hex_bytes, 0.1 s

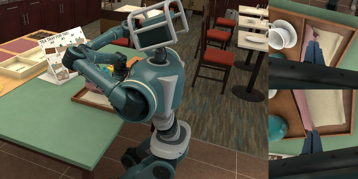R -212 705 1316, 8 97 23, -36 24 -90, 2. L -17 707 1246, 8 97 23, -36 25 -90, 2. Base. Camera 810, 4 49 87, 100 -8 0

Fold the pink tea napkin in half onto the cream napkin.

8058538218317F380CF938008558228338037FAFFF800800800
